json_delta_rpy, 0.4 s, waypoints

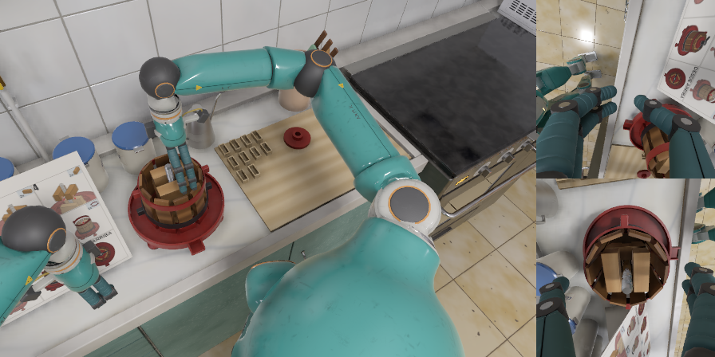R 500 -117 229, 2 1 -100, -92 38 -1, 126, tips 0 -80 143, 12 79 144, -12 80 144. L 398 167 219, 2 -9 -100, 98 -18 4, 21, tips 0 19 146, 12 -19 147, -12 -18 147. Base. Camera 27 196 924, 33 -48 -81, -77 -63 6

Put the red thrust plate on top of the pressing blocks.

{"right": {"position": {"x": -34.1, "y": -88.1, "z": -2.9}, "rotation": {"roll": -0.3, "pitch": 0.3, "yaw": -1.3}, "grip": 0.89, "thumb": {"thumb_x": 0.0, "thumb_y": 11.5, "thumb_z": 2.8}, "index": {"index_x": 0.0, "index_y": -20.5, "index_z": 2.8}, "middle": {"middle_x": 0.0, "middle_y": -20.6, "middle_z": 2.8}}, "left": {"position": {"x": -0.1, "y": -0.5, "z": 0.0}, "thumb": {"thumb_x": 0.0, "thumb_y": -0.1, "thumb_z": 0.0}, "index": {"index_x": 0.0, "index_y": -0.5, "index_z": 0.0}, "middle": {"middle_x": 0.0, "middle_y": -0.3, "middle_z": 0.1}}}
